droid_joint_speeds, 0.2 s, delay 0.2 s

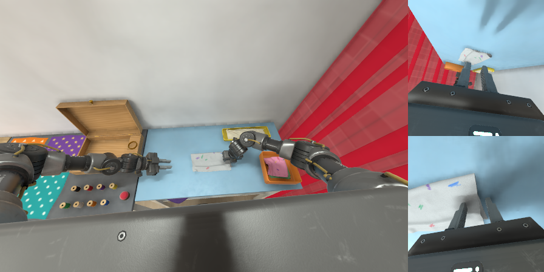R joints 40 28 -76 79 -55 -40 120, 455 -194 18, 13 6 -99, 0 -100 -6, 43. L joints 59 44 -123 93 5 9 -132, 420 167 105, 15 -76 -63, 98 19 0, 24. Torso joints 916. Base. Head -5 57. Camera 120 -6 839, 54 -5 -84, -9 -100 0

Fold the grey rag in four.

[0.00, -0.03, 0.00, -0.04, 0.01, 0.00, -0.01, 0.67, 0.00, 0.00, 0.00, -0.01, 0.00, 0.01, 0.00, 0.78, 0.000, 0.000, 0.000, 0.00, 0.00, 0.00]
